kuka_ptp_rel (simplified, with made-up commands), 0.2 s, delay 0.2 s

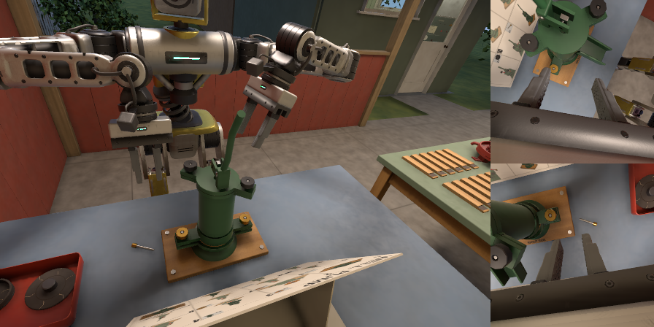R joints 95 46 -89 123 81 -89 77, 408 -144 226, 27 0 -96, 1 -100 0, 28. L joints 96 43 -77 110 104 -81 -11, 417 76 305, 8 -40 -91, -98 -19 -1, 60. Torso joints 400. Base. Camera 846 -137 570, -73 36 -58, 37 92 11

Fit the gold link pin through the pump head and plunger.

R: PTP_REL {A1 -4.03, A2 1.21, A3 -2.76, A4 -3.86, A5 -0.50, A6 3.23, A7 -19.47}
L: PTP_REL {A1 3.02, A2 -2.08, A3 -1.02, A4 6.47, A5 -4.84, A6 -1.71, A7 22.31}
